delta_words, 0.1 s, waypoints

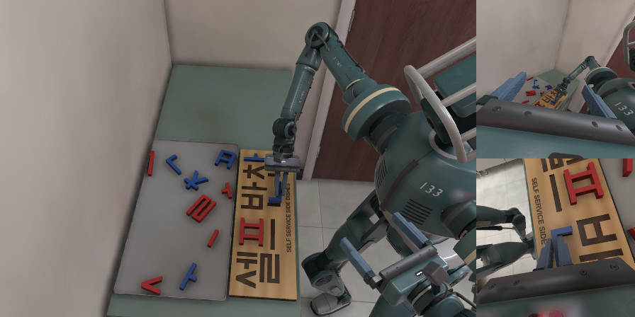R 158 1091 793, -3 81 -59, -100 1 6, 11. L 259 656 387, -46 7 89, 89 0 46, 110. Base. Camera 1946, 2 76 65, 100 -2 0

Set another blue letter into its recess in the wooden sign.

R left 1 down 6 near 1 cw 1 close 11 L right 0 B499500500
